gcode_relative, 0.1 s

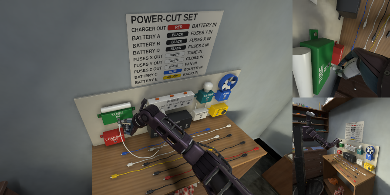R 581 51 1021, 38 90 -22, 3 -25 -97, 3, tips 13 27 104, 14 48 106, 6 38 55, -8 35 49, -18 34 45. Base. Head -8 38. Camera 137 -14 1518, 78 -11 -61, -14 -99 0

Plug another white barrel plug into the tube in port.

G91 G1 X3.2 Y0.8 Z0.0 A0.0 B0.0 C0.0 S0.0
